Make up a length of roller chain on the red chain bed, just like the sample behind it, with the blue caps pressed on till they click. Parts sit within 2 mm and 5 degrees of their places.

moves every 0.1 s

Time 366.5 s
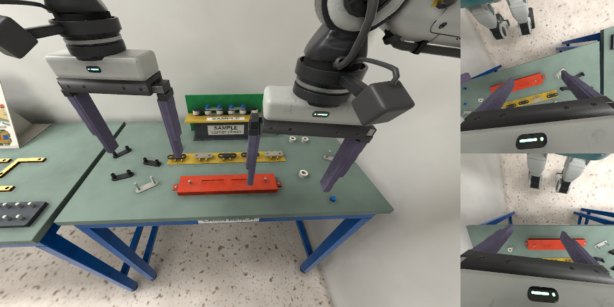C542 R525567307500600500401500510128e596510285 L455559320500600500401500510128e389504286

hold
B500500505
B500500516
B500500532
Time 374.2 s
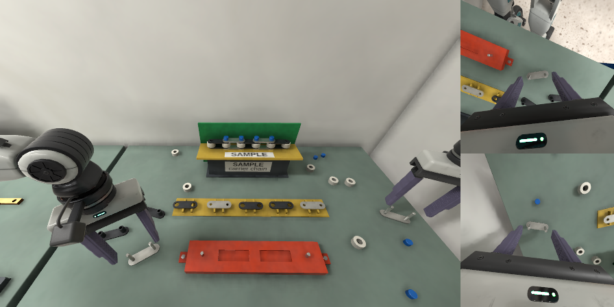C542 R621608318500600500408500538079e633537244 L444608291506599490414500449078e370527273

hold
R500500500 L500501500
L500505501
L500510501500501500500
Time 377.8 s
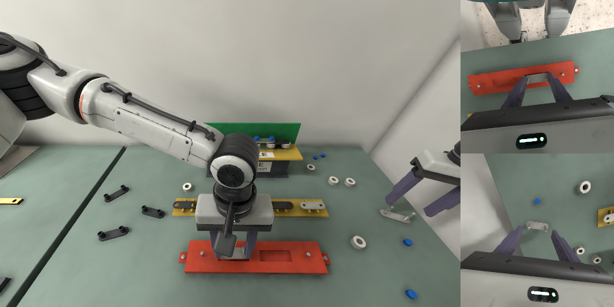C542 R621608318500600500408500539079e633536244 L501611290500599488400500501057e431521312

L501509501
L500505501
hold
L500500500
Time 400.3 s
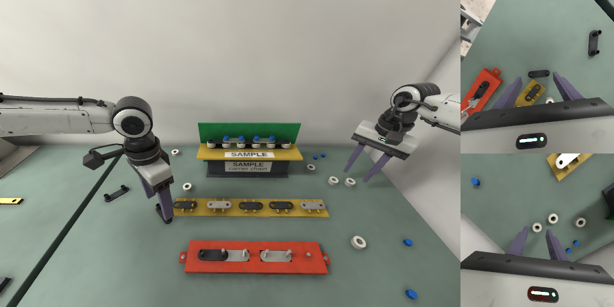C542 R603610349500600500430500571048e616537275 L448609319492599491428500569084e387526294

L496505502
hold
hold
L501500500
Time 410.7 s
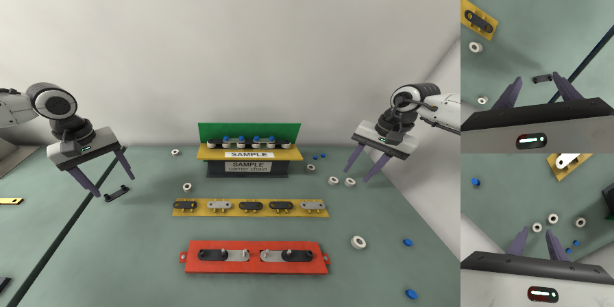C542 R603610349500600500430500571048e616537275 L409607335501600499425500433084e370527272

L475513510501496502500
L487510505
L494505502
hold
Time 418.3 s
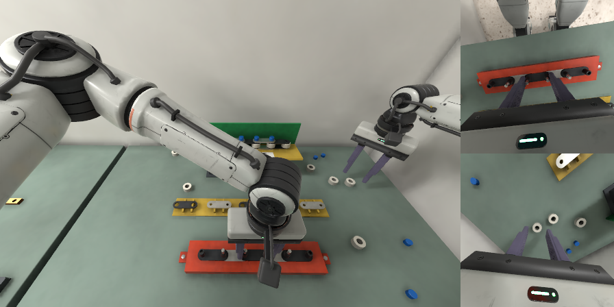C542 R602612349500600500430500571048e616537275 L513615291500600500400500500064e447520311

R500518499
R500524500
R499521500
R500513500
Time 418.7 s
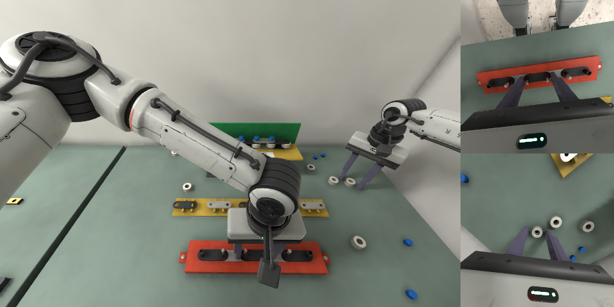C542 R602620349500600500430500571048e616540276 L513615291500600500400500500071e446520311

R500506500
hold
hold
R501500500500500500467
hold
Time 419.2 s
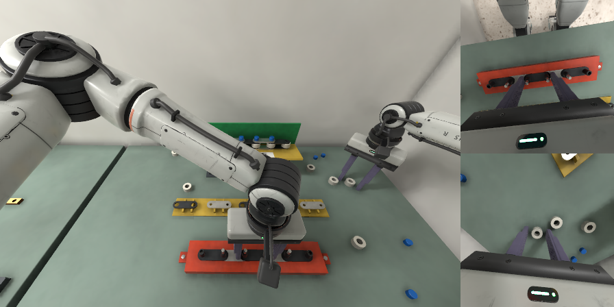C542 R602621349500600500430500571048e616541276 L513615291500600500400500500071e446520311

R500500500
hold
hold
hold
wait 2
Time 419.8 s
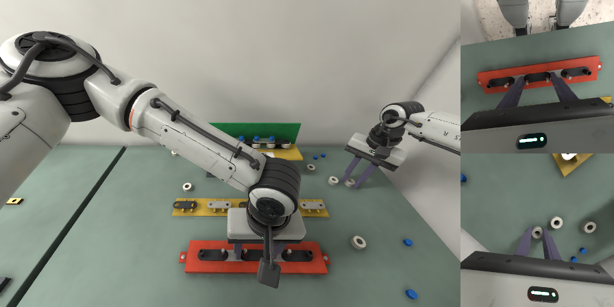C542 R602621349500600500430500571027e616541276 L513615291500600500400500500071e446520311

R500493500 L500493500
R500484500 L500486500
R499471499 L499478501
R496463497 L497474502500501500477
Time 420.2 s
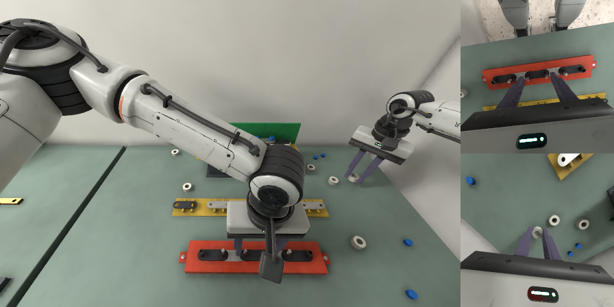C542 R602612348500600500430500571027e616538275 L513608291500600500400500500071e445517311

R488466490 L491481509500503500500
R478476482 L483491518500505500500
R466488473 L472498529500508500500
R456496465 L463500538500511501500e457504499
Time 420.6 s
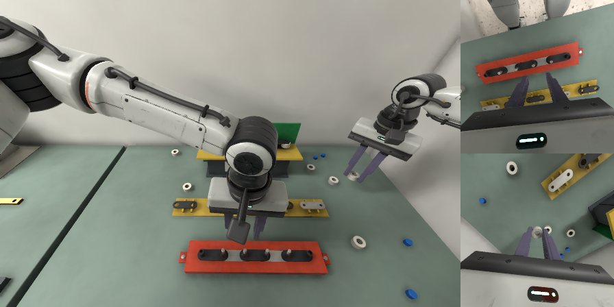C542 R591603339501600501430500571027e620534271 L504604300501600500401501510048e434516311

R451499459 L456500544500512501500e453504495
R448500456e504496493 L454500547500513500500e453505492
R447500456e500494499 L453500548500514500500
R446501456 L453500548501514501500
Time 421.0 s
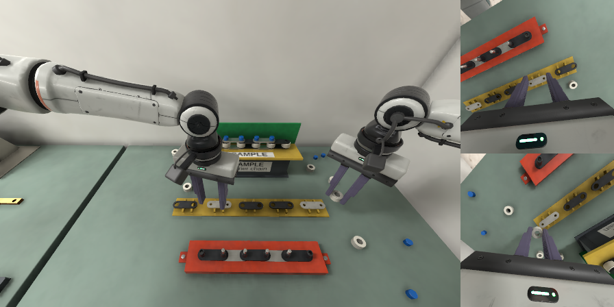C542 R569603321501600501430500571027e622532267 L484604321501600499404501530048e413519307

R446501456 L453501547501514501500
R446500456 L455503546501514501500
R446501456 L462509539500511501500
R449502458 L471514530500509501500e491507497
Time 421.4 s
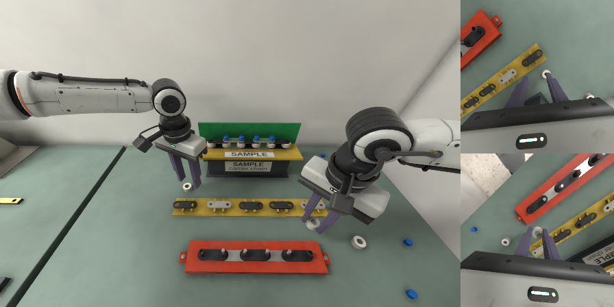C542 R546603301501600501430500571027e617531274 L466606339500600499411501546048e402524303

R456504464 L482514519501506501500
R465505472 L491510511501503500500
R477505482 L497505505501501500500
R488504491
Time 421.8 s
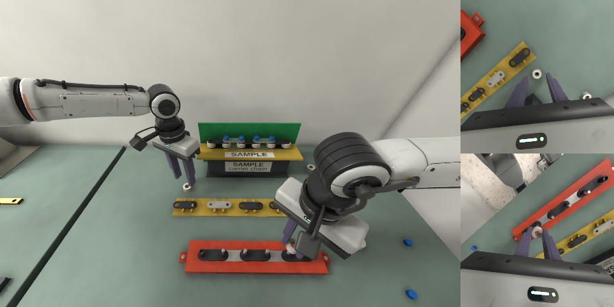C542 R533605291501600500430500571027e607531283 L462610343500600500414500550048e400526303

R495502496
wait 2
R500500500
hold
R500501500
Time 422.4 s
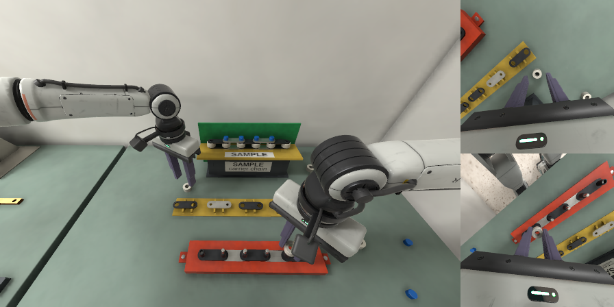C542 R532605290500600500430500571027e607531284 L462610343500600500414500550048e400526303

hold
R500503500
R500505500
R500506500
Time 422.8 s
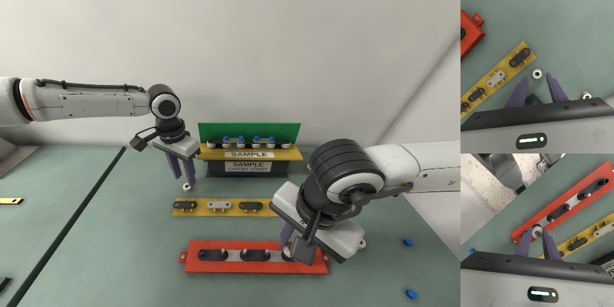C542 R532607290500600500430500571027e607532284 L462610343500600500414500550048e400526303

R500506500
R500506500
R500506500
R500505500
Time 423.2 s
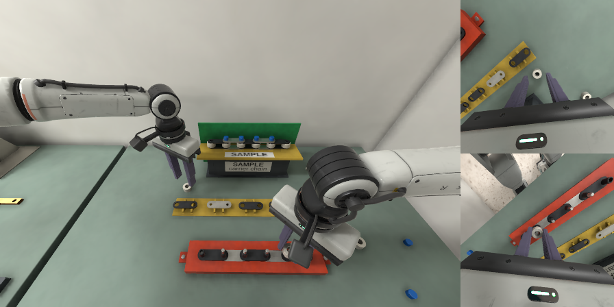C542 R532610290500600500430500571027e606534284 L462610343500600500414500550048e400526303

R500505500
R500506500
R500506500
R500505500
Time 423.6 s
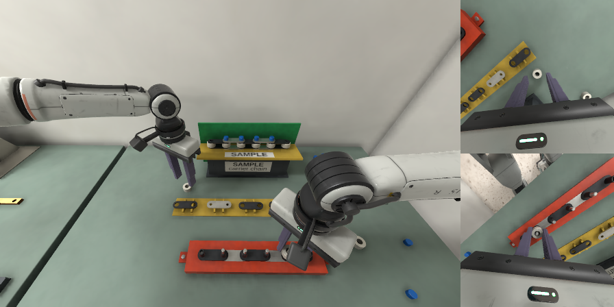C542 R532612290500600500430500571027e606535285 L462610343500600500414500550048e400526303

R500505500e498498501
R500506500e498500501
R500506500
R500506500
